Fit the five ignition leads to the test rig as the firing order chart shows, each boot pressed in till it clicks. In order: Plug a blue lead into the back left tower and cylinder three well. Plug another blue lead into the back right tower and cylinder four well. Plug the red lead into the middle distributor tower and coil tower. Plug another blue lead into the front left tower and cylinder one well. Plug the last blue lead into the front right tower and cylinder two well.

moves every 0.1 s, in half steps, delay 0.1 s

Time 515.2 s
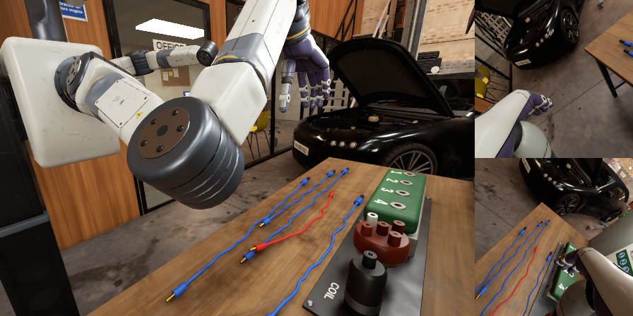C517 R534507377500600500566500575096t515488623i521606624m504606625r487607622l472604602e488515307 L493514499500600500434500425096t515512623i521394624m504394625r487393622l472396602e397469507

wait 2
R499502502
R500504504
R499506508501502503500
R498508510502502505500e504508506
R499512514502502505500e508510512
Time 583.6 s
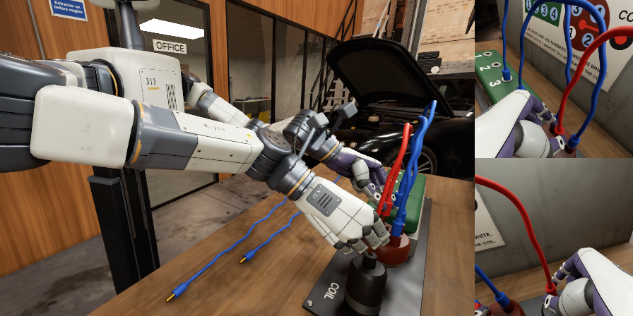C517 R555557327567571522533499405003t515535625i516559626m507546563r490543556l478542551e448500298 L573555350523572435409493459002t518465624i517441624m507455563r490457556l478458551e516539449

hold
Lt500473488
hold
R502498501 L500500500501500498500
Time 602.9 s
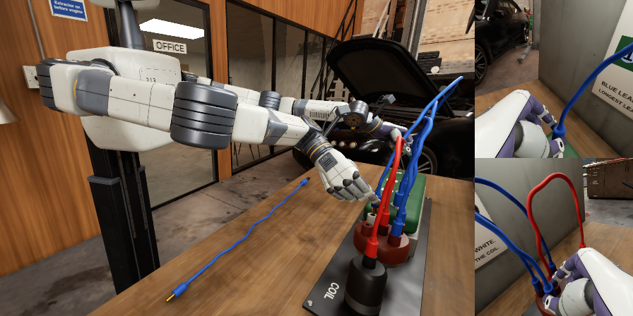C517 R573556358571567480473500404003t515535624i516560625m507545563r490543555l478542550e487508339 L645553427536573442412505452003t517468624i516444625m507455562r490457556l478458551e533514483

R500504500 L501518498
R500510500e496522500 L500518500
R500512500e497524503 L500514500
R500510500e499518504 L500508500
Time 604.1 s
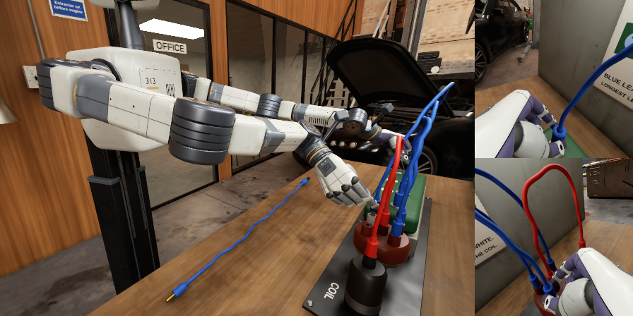C517 R573559358572566479473500404003t516535624i516560625m507545563r490543555l478542550e486514340 L645560427537572441412505452007t515471624i516443626m507455562r490457556l478458551e532517481

R500528500t502522491i504478490e494528504 L501550503
R503530499t502525489i505476489e492528503 L501552503
R504534500t501528487i505473487e493528506 L502558501503498503500
R506536500e493528506 L504556500
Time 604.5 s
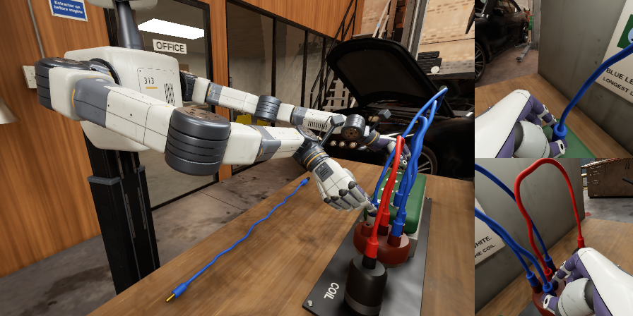C517 R572561358574564479472500404002t518535624i516559624m507545563r490543555l478542550e485519340 L644564427537571441412506452007t517470624i516442626m507455562r490457556l478458551e531519477

R506536500t500528488i505474488e492528505 L503550499
R506532500e493524506 L502546501
Re493524506 Lt501470488i506531484
R507530498
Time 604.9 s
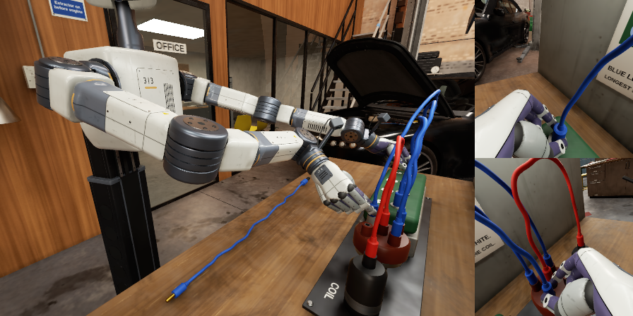C517 R572563358574564479472500404002t519535624i517559624m507545563r490543555l478542550e484522341 L645566427538571441413507452007t518470624i516442626m507455562r490457556l478458551e531520474

R507524498e495518502 L503536499
R507512498e496514500 L503522499
R506504500e496512500 L503510499
R504500500e496510500 L502500501
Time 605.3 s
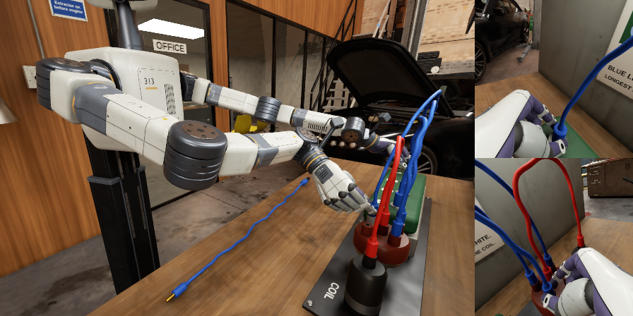C517 R572562358573565479473500404002t518535624i516559624m507545563r490543555l478542550e483525341 L645566427538572441413506452007t518470624i516442626m507455562r490457556l478458551e531520476

R504498500e497508503 L502496501
hold
L500498500
hold
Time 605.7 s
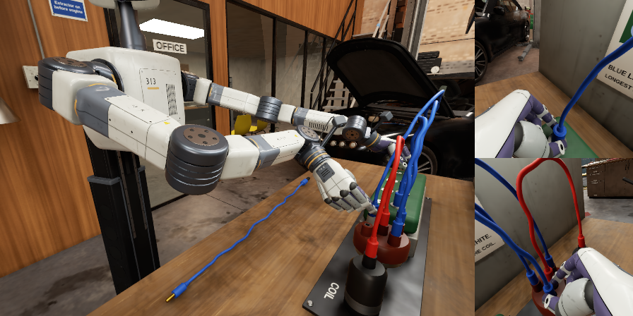C517 R573562358573565479472500404002t516535624i516559624m507545563r490543555l478542550e482526341 L645565427537573442413505451007t516471624i516442626m507455562r490457556l478458551e531519478

Rt502521492i503480492
Rt503524490i504477490
Rt503526488i505475488
Rt503521491i504479491 Lt503476492i505523490
Rt500507498i500493498 Lt501492498i502508497
Rt500499500i499501500 Lt500501500i500499500
Rt499497500i498503500 Lt500503500i500497500
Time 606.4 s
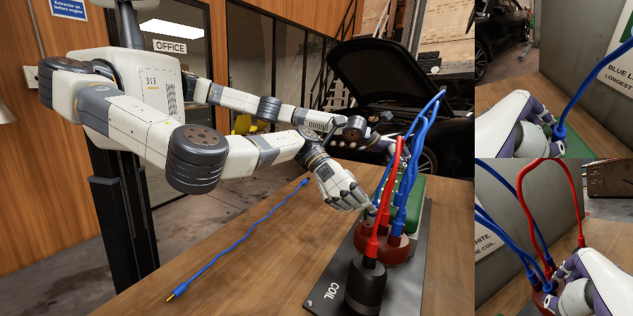C517 R573562358573566479472500404003t517535624i517560625m507545563r490543555l478542550e482526341 L645565427537573442413505451008t516472624i516442626m507455562r490457556l478458551e531519478

Rt500496500i499504500 Lt500504500i499496500
Lt500507500i499489499m500501505r500502504l501502502
Rt500497500i500501500m500500502r500499502l500499501 L500502500t499504500i499492500m500501504l500501503
Rt499498500i500501500m500501504r500497503l501497503 Lt499499500i500495500m500501507r500502507l500502505
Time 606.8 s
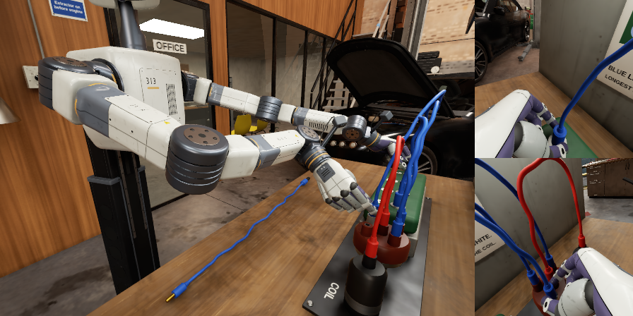C517 R573562358573565479473500404009t516531624i515564625m507545563r490543555l478542550e482526341 L645565427537573442413505451016t516476624i515436626m507456564r490458557l478459552e531519478

Rt499498500m500499505r500499505l500498503 Lm500500504r500500504
Rm499498508r500499504l501498506 Lr500500502l500500502
Ri500501500r500500506 Lm500500502r500500502l501500502
Rm500501503l500500503 Li500501500m500500502
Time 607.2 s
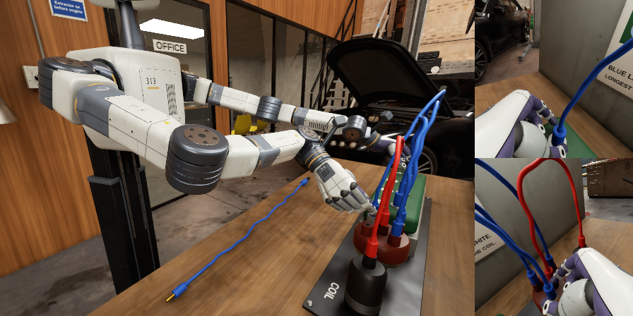C517 R573562358573565479473500404011t516528624i515565625m507544569r490541560l478540555e482526341 L645565427537573442413505451017t515476624i515431626m507457570r490459563l478460556e531519478

Rm500500502r500500504l500500502 Lm500500502r500500502
Rm500500502l500500502 Lm500500502r500500502l500500502
R490492503 L495492507m500500502
R474478507m500500501 L488476521m499500502
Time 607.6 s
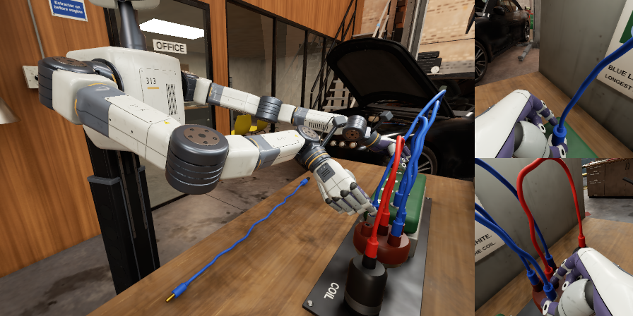C517 R573562358573565479473500404012t516528624i515566625m506543573r490540566l478539559e482526341 L645565427537573442413505451017t515476624i515431626m507457572r490459565l479461558e531519478

R458468507497496507500 L479464532507504498500
R450468506493490519500 L470462533517510500500
R444476500492486527500e487478461 L461472528526514499500
R439486491490482531500e483476455 L456484524530516499500
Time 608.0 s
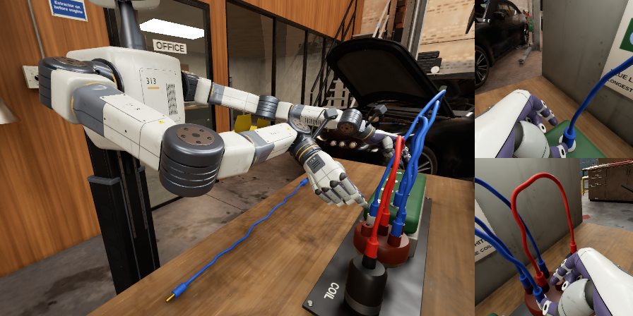C517 R566557360570569480476496403012t516528624i515566625m506543574r490540566l478539559e481525336 L641560432535576445411508454017t515476624i515431626m506457574r490459566l478461560e531518490

R436492483489482532500t500497500i500503500 L450494523532518500500t500502500i500498500
R433494485489482534500e479474455 L447494525532518502500e493476557
R430496486489482534500e487448456 L447494526532516502500
R430496486489482532500e490426455 L447494525532516500500
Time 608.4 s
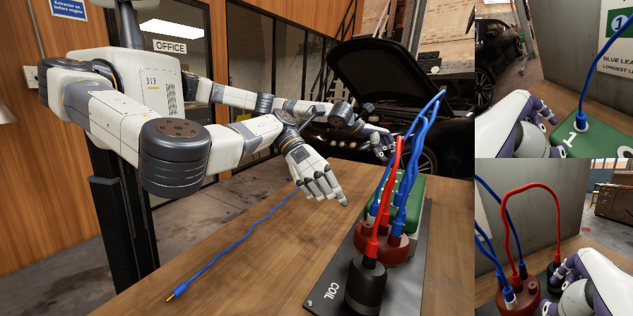C517 R552555357555581483490485402015t516526624i515568625m506543574r490540566l478539559e477520327 L631558438530586460407517468019t515477624i515430626m506457574r490459566l478461560e529514503

R429496483489484534500e488424459 L446498524532516500500
R429500483489484534500e487432467 L446500522532516502500
R431506484489482534500e485446473 L448504523532516502500
R435512485489482534500e485458477 L448510523532518502500
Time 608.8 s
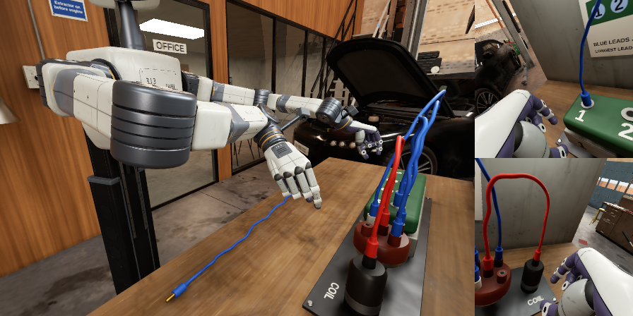C517 R537554354538591481507477403016t516525624i515569625m506543574r490540566l478539559e474506319 L619557444527594477404523483019t515478624i515429626m506457574r490459566l478461560e527510513

R435520485489482534500e486470482 L448516523532518500500
R434524487489482534500e490466487 L448522523530516499500
R434526487489482532500e495454492 L448524523530516501500
R436528488489484532500e499448497 L450524523532516502500e492496516
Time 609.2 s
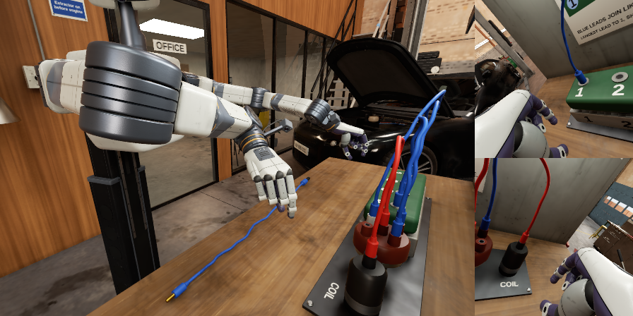C517 R522558351519596477526473407016t516525624i515569625m506543574r490540566l478539559e471498314 L609560449526597496403526500019t515478624i515429626m506457574r490459566l478461560e524509519

R436528488491484533500e501450503 L450524523532516500500e491496518
R436528488489482534500e500464500 L449524521530516499500
R435530485489482534500e495488496 L448526523532516502500
R434530487489482532500e495502496 L448524523532516502500
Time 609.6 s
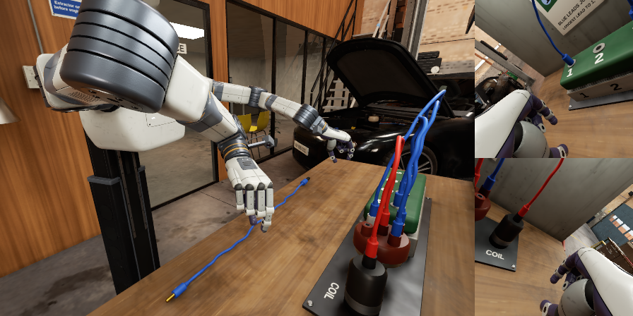C517 R508564348500596471543474414016t516525624i515569625m506543574r490540566l478539559e471489314 L598565454527595514404524516019t515478624i515429626m506457574r490459566l478461560e522508524

R434530487489484532500 L448526523532516500500
R434528487489482534500 L446526522532516500500
R433530489489482534500 L446528522532516500500
R436530488489482532500 L448526523532514500500
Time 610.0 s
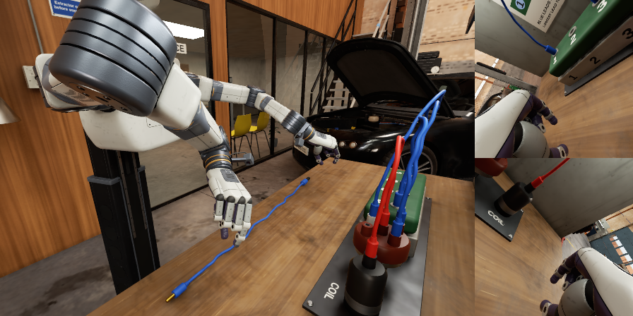C517 R494570345482591462559479422016t516525624i515569625m506543574r490540566l478539559e470490313 L587570460529590532407519532019t515478624i515429626m506457574r490459566l478461560e520508527

R438532489489482532500e506514507 L451528522532514502500
R442532490489482532500e511512511 L454530519530516501500
R449534493489484532500 L459532518530516501500
R457532494490484531500 L464534516530514501500
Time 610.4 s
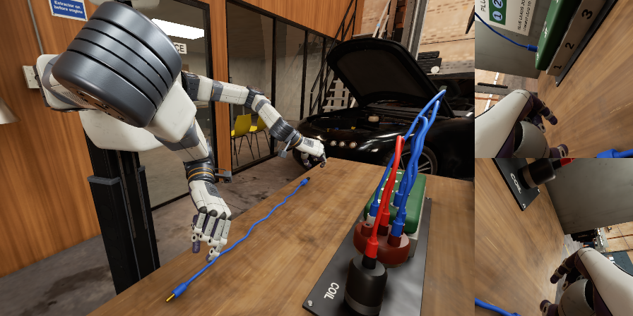C517 R480576342468582452573489432016t516525624i515569625m506543574r490540566l478539559e471493314 L577575465534581548412510546019t515478624i515429626m506457574r490459566l478461560e518509529

R462530494491486524500 L472532512524512499500
R464530492493490517500 L474530511517510500500e500508496
R474524494496494509500 L479522509511506500500e501502498
R487512499500498504500 L490510505
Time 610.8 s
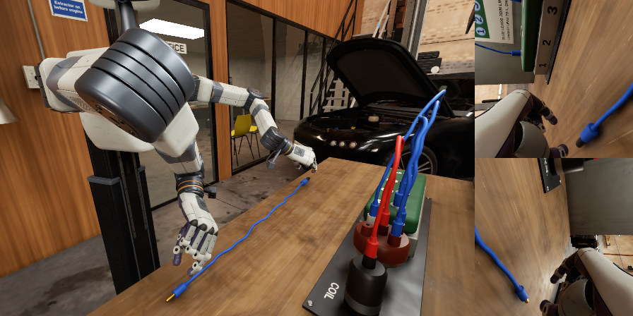C517 R471582340459572444580498440016t516525624i515569625m506543574r490540566l478539559e473498316 L571582468539572558416501554019t515478624i515429626m506457574r490459566l478461560e518511528

L497502501
hold
hold
hold
hold
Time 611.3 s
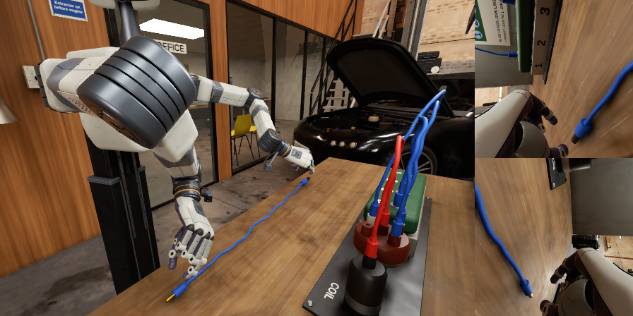C517 R470584340458571443581500441016t516525624i515569625m506543574r490540566l478539559e473499317 L569583469539570559417500555019t515478624i515429626m506457574r490459566l478461560e518511528

R497518497 L497520501500508500500
R495536496499502502500 L493538502500518500500
R496548499 L495548502
R500546500 L498546499500506500500
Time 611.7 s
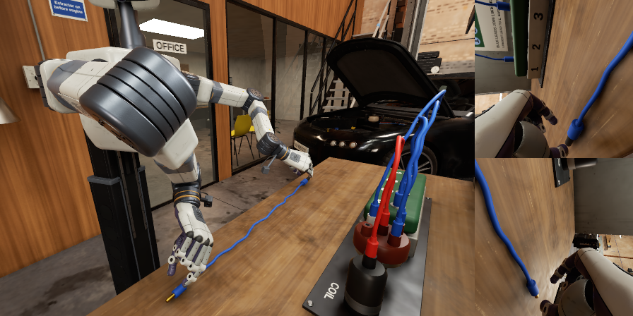C517 R469588340457571443580501440016t516525624i515569625m506543574r490540566l478539559e473502317 L569587469544570556421500561019t515478624i515429626m506457574r490459566l478461560e517512529

R500536500e505524510 L501536498
R500524500501500498500t500503500i500497500e505512508 L500524500i500501500
R500512500t500506499i500494499m500500499r500500499 L500512500t501492499i501509498m500500499r500500499l500500499
R500506500t499502500i499497500m500500501r499500500 Lt500497500i499502500m500499500r500501500l500501500
